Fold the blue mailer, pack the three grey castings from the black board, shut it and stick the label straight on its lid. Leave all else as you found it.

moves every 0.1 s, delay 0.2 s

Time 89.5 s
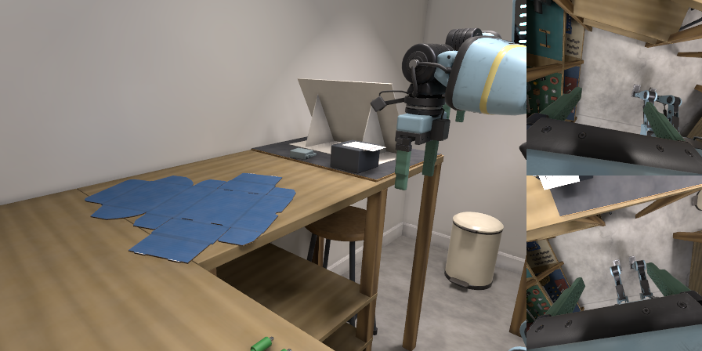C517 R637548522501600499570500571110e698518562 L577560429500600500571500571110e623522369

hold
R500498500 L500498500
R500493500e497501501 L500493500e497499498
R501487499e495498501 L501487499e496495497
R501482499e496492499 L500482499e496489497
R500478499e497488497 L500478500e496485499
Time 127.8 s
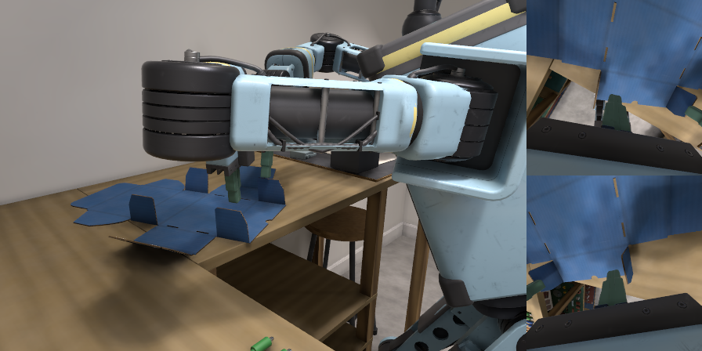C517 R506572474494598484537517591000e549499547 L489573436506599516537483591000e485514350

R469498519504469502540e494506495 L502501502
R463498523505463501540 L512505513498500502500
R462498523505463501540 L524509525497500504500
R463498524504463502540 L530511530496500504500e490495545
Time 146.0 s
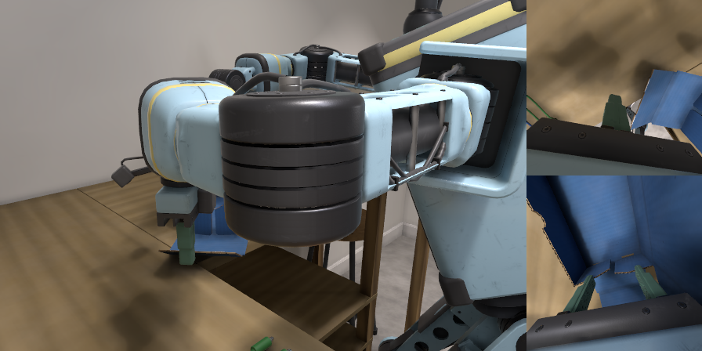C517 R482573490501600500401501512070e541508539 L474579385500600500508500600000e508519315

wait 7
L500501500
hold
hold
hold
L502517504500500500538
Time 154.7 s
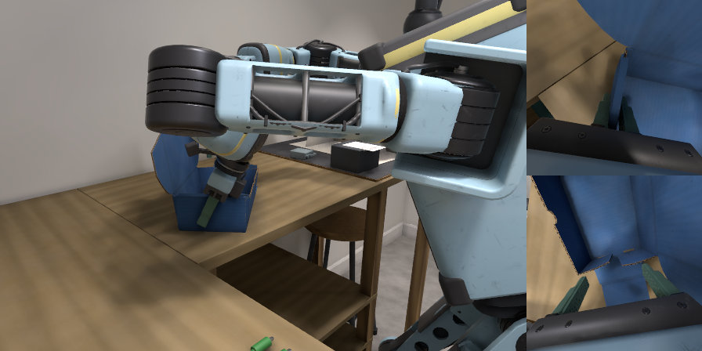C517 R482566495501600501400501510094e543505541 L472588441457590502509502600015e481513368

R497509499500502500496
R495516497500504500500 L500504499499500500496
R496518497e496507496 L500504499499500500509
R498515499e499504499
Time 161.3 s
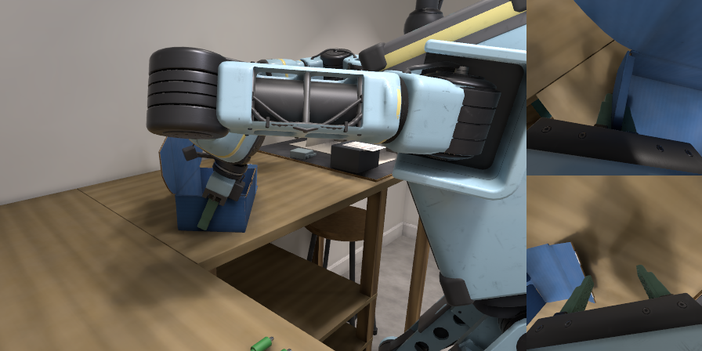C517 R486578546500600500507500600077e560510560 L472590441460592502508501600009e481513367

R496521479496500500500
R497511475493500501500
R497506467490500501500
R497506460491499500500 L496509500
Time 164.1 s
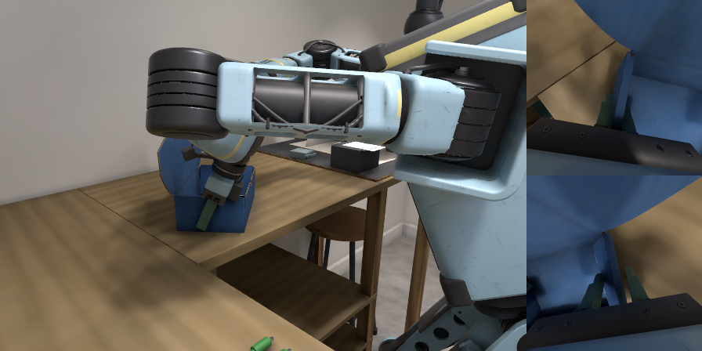C517 R478583493478598500508502600038e544504542 L471590440460592502508502600009e481513367

R497504503500500504500
Re500497499
hold
hold
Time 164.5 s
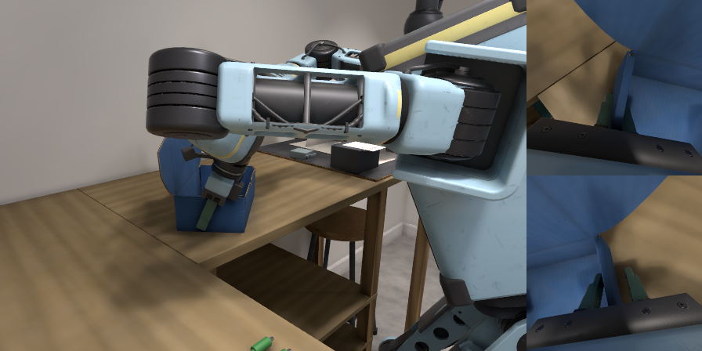C517 R475586495460592503508500600038e546505545 L471590440460592502508501600009e481513367

hold
hold
hold
R498501502501500500470
hold
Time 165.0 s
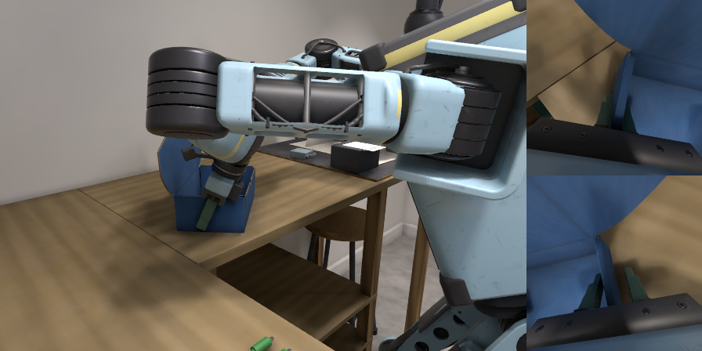C517 R475586495460591503508500600038e546504545 L471590440460592502508502600009e481513367

hold
hold
hold
hold
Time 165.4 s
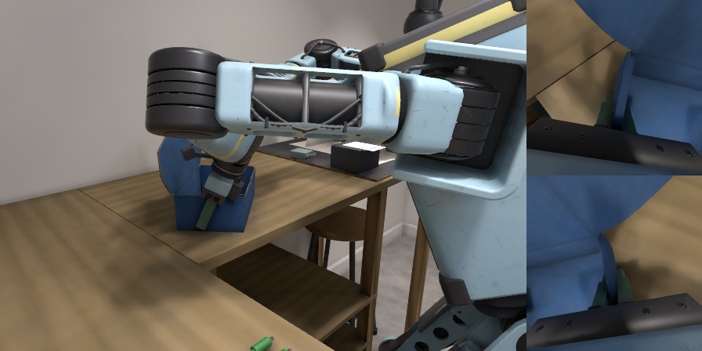C517 R475586495459591503507500600010e546504544 L471590441460592502508501600009e481513367

R498502503502500500497
R498507501503500501500
R498514499503501501500
R499523499
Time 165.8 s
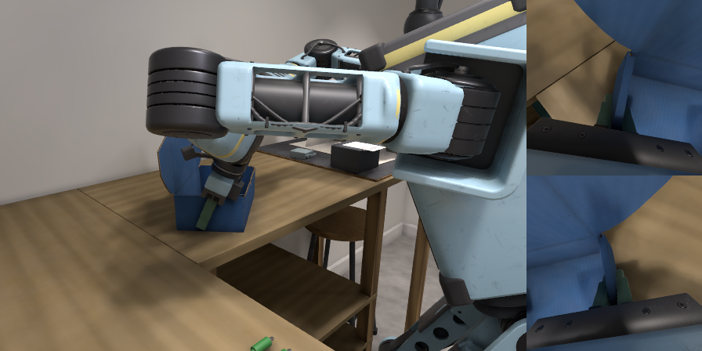C517 R475586495459591503507499600009e546504544 L471590441460592502508502600009e481513368

R499527499
R500523499
hold
hold
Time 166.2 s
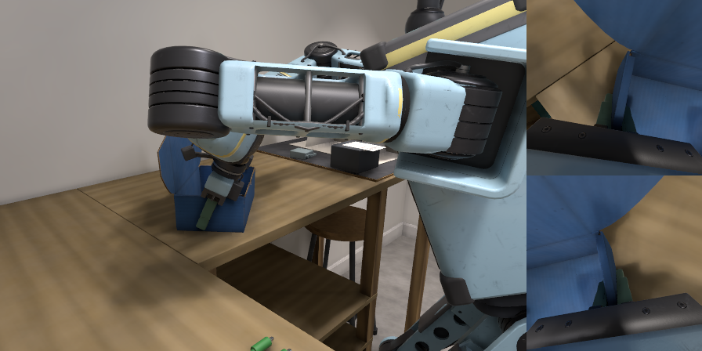C517 R475588495457590503508500600009e545506544 L471590441460592502508502600009e481513367

hold
hold
hold
R499510500 L498506497
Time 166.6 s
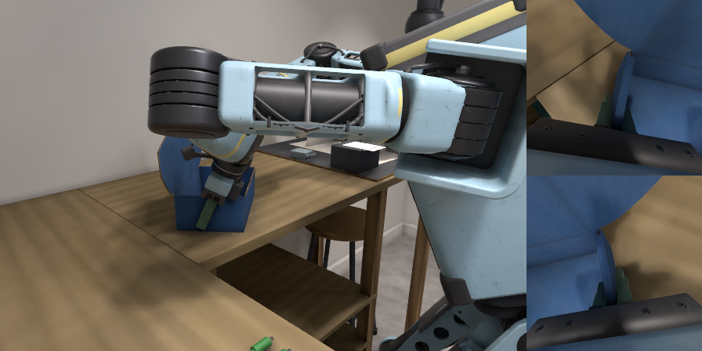C517 R475589495458591504507499600009e545507544 L471590441460592502508501600009e481513367

R500502501 L498504498
R506500505503503500500e502494501 L501503503498501503500
R514500511502505500500e506494506 L506503509498503503500
R525500519502507500500e513494514 L512503518498505503500
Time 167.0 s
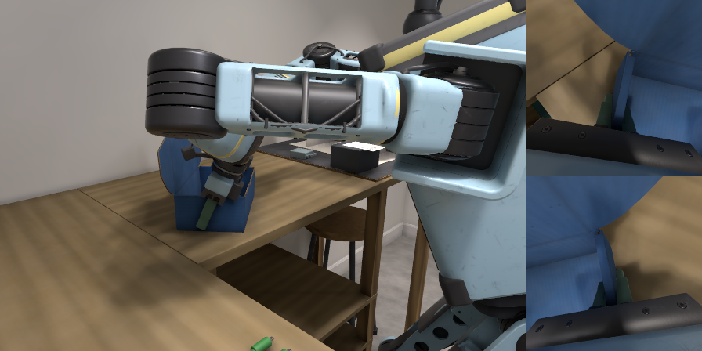C517 R475589495459591504508499600009e545506544 L471590441460592502508502600009e481513367

R533501526502509500500e519494520 L517503526498507503500
R538501529502510499500e522493521 L519504529498509503500
R539502528502511499500e523496521 L519504530498509502500
R537501526502510499500e523497519 L518504529498509503500
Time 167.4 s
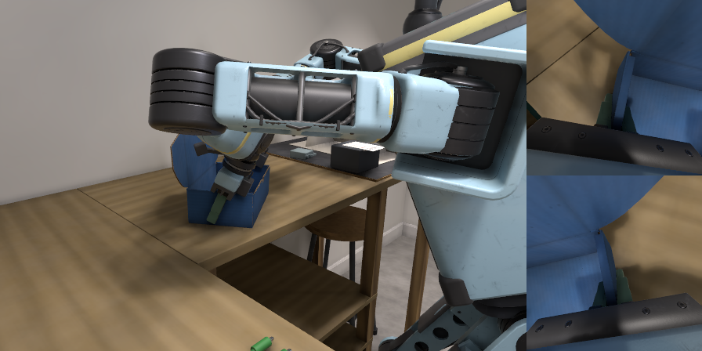C517 R487589503458591509519499598009e552504551 L477590450459591506519501598010e481513374

R534502524502509498500e522499518 L517505526498508502500
R526502519502507499500e517500513 L513504521499506503500
R518502512502505499500e510499507 L509505513499503503500
R508501507 L503504506499501503500
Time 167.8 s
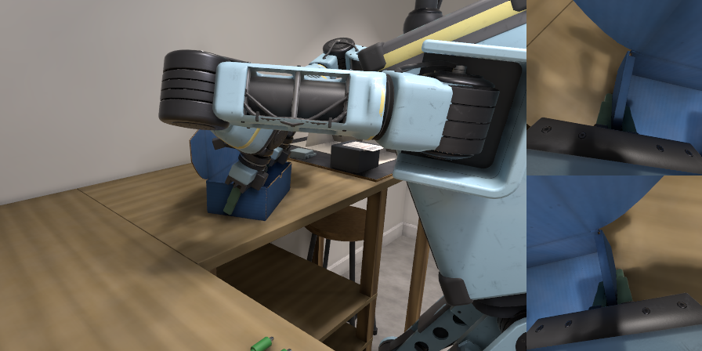C517 R502589514461591515532499595009e563503561 L485590462461591512533502595010e481513385

hold
hold
hold
hold
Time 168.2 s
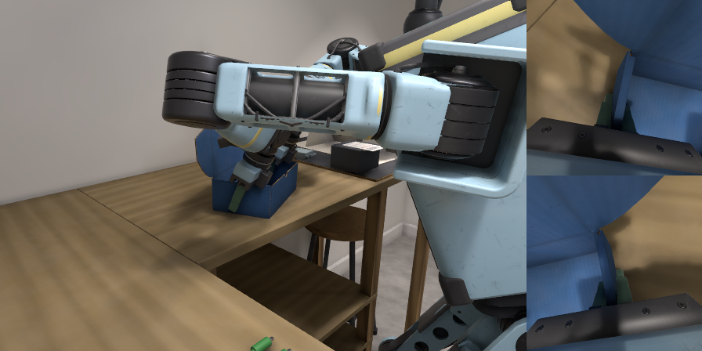C517 R506589516461591516535499594009e566503563 L487590464462591513535501594010e481514389

hold
hold
R500501501502501499525 L499504500499499503525
hold
R499501501
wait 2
